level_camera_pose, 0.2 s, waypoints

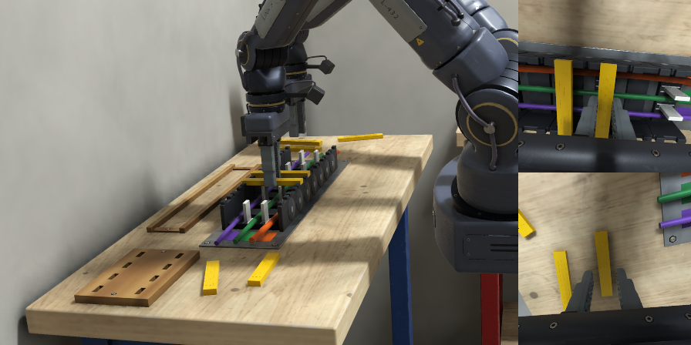R 56 371 1800, 0 100 0, -43 0 -90, 29. L -7 362 1360, -1 100 0, -31 0 -95, 17. Base. Camera 421, -2 25 97, 100 8 0
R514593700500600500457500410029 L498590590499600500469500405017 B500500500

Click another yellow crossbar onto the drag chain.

R514599700 L498590590500600500469500405029
